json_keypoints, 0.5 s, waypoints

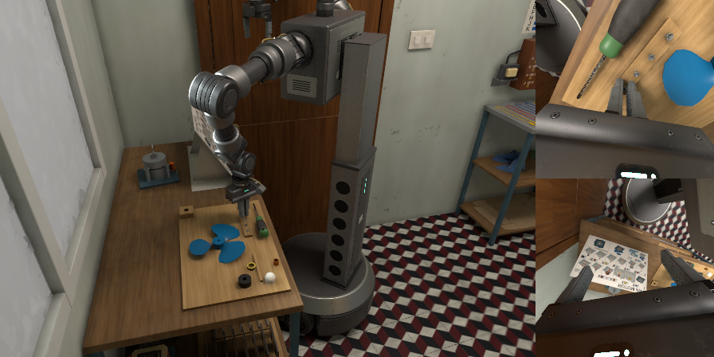R 311 45 534, -1 0 -100, -97 24 1, 110. L 98 492 38, 0 0 -100, 37 93 0, 8. Base. Camera -556 1379 842, 45 -73 -52, -85 -52 -2
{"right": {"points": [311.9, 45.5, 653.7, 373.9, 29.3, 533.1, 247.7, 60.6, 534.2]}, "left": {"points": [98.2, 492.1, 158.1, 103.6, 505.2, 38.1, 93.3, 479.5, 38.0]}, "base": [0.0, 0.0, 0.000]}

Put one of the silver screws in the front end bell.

{"right": {"points": [311.4, 46.0, 653.2, 373.1, 29.4, 532.6, 247.2, 61.8, 533.8]}, "left": {"points": [104.7, 493.8, 178.1, 108.4, 503.2, 58.1, 100.8, 484.3, 58.1]}, "base": [0.1, 0.0, 0.000]}
